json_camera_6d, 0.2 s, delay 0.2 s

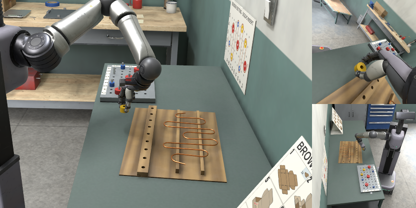R -109 11 1355, -23 91 34, -41 -41 82, 22, tips 13 22 104, 20 56 105, 6 57 105, -9 36 47. Base. Camera 689, 4 -90 -43
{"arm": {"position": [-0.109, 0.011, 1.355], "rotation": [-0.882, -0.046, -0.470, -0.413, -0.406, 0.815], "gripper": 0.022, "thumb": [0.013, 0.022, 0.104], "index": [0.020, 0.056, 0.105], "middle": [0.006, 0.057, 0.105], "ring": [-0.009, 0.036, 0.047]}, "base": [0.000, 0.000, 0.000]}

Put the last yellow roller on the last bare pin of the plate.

{"arm": {"position": [-0.128, -0.041, 1.460], "rotation": [-0.882, -0.045, -0.469, -0.412, -0.412, 0.813], "gripper": 0.007, "thumb": [0.014, 0.036, 0.100], "index": [0.019, 0.049, 0.103], "middle": [0.005, 0.049, 0.102], "ring": [-0.009, 0.035, 0.048]}, "base": [0.000, 0.000, 0.000]}
